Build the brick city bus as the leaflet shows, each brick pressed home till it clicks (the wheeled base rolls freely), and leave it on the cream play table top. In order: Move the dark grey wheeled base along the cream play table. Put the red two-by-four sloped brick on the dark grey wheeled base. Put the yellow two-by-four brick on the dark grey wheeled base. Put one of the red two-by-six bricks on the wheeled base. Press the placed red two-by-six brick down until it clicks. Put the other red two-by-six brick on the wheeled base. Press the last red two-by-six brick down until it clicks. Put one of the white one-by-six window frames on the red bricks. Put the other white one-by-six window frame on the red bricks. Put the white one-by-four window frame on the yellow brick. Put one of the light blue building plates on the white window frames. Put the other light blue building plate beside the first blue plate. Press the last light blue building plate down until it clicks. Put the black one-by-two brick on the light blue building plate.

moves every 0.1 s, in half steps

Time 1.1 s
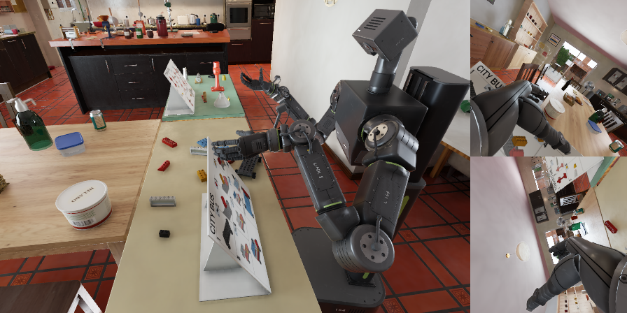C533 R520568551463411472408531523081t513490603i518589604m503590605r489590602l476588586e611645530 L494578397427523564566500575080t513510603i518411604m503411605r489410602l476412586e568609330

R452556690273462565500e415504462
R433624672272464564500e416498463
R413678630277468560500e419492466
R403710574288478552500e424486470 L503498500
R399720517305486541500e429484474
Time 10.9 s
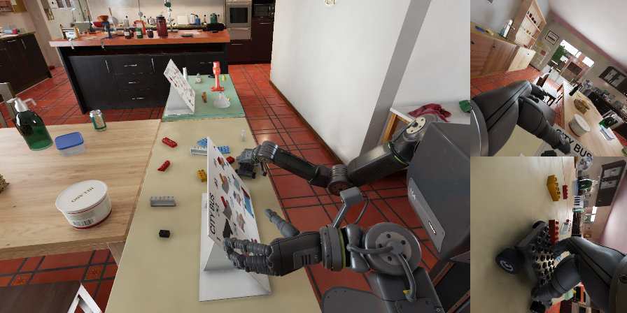C533 R515654475519576562404500529063t513503604i520579605m505577605r492533555l482533550e599639425 L506578318434523572574500568080t513510603i518411604m503411605r489410602l476412586e572609243

Rt500505500i500495500m500501500
Rt500501500i500494500m500501500
Ri501500500m500499500
Rt500508501i500498501m500495500l500500499
Rt501517500i499495501m500492500r500500498l500500498
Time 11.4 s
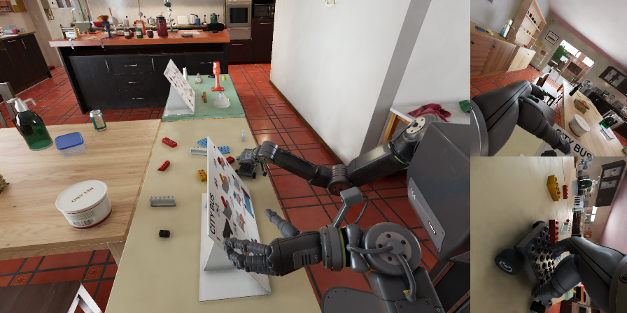C533 R516654475519576562404500529060t513504605i520577606m505577605r492533555l482533550e599639425 L506578318434523572574500568080t513510603i518411604m503411605r489410602l476412586e572609243

Rt501521498i499491500m500491499l501500498
Ri499491500m500490499r500500497l501500498
Rt501519498l501501498
Rr500500498
Rr500500498l500500498
R503496500r500500498l500500498
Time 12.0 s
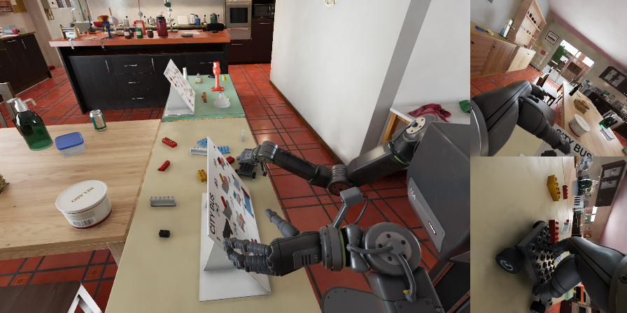C533 R516654475519576562404500529059t513505604i520577605m505577605r492533552l483533547e599639425 L506578318434523572574500568080t513510603i518411604m503411605r489410602l476412586e572609243

R503488500
R501476502r500500498l500500498
R504458512
R508442527
R515436556r500501499l500501499
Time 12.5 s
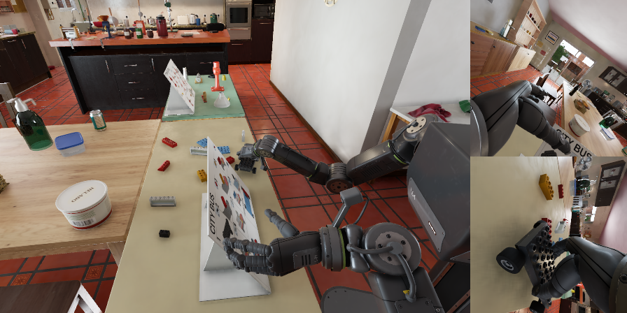C533 R516647478519576562404500529059t513505605i520577605m505577605r492533549l482533544e598638426 L506578318434523572574500568080t513510603i518411604m503411605r489410602l476412586e572609243

R522440584
R528452599
R527462601
R523470586r500501499l500501499
R519476568
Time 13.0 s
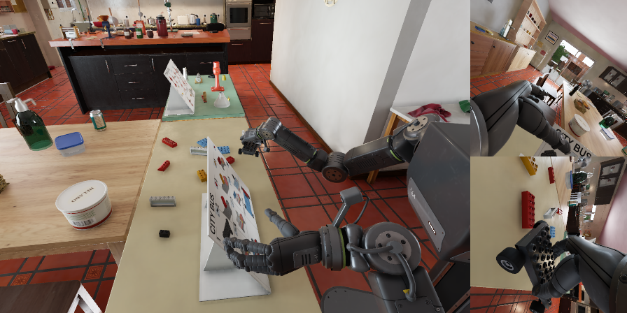C533 R520639497519577561404500529059t513505605i520577605m505577605r492534548l482535543e598632436 L506577319434523572574500568080t513510603i518411604m503411605r489410602l476412586e572609243

R514480547
R512484531
Rt500518498r499501499
hold
hold
hold
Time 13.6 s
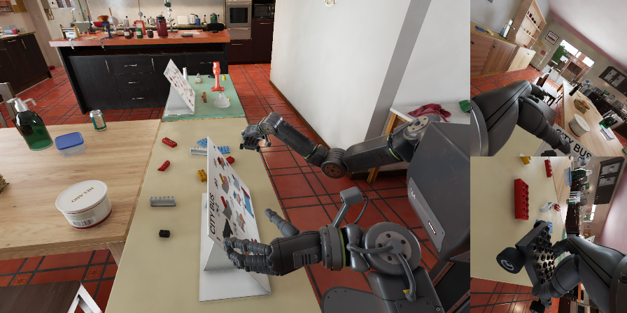C533 R522637502519576562404500529059t513505604i520577605m505577605r491536547l482535543e598629440 L506578319434523572574500568080t513510603i518411604m503411605r489410602l476412586e572609243

hold
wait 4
B501498501
B504493503
B508485507
B512478511
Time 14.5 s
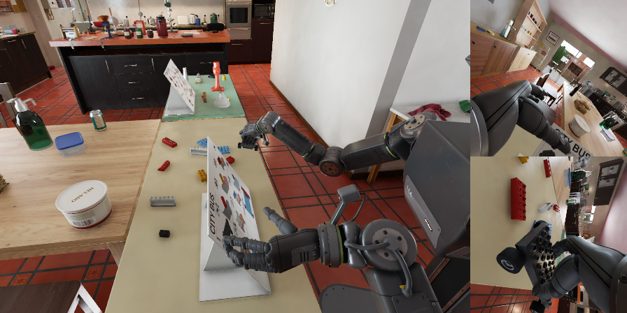C533 R518636504518576562404500528059t513505604i520577605m505577605r491536547l482535543e596629443 L505578320433523571573500569080t513510603i518411604m503411605r489410602l476412586e572609246

R499504506 B516471514
B520464517
B524458521
B527453523
B529449525
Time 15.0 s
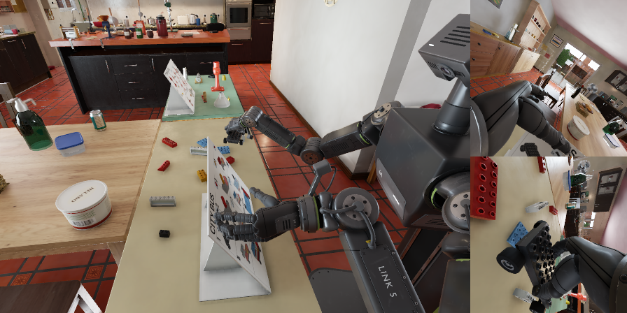C533 R499637519513576563402500520059t513505604i520577605m505577605r491536547l482535543e582629462 L500578335428523565567500574080t513510603i518411604m503411605r489410602l476412586e572609264

B531446527
B533443528
B534441529
B534440529
B534440529
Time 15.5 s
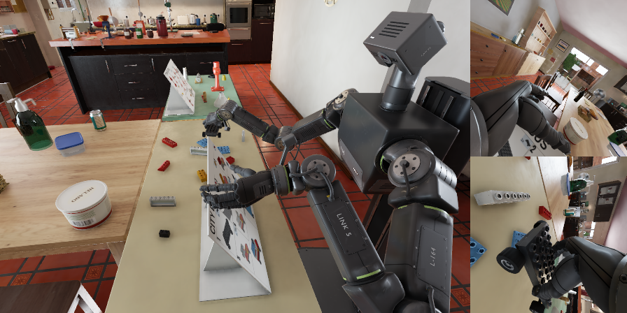C533 R469637537506577564400500509059t513505604i520577605m505577605r491536547l482535543e559629489 L490578355421523557559500581080t513510603i518411604m503411605r489410602l476412586e570609291

B533441529
B532444528
B530447526
R503496498 B528450524
B526455522
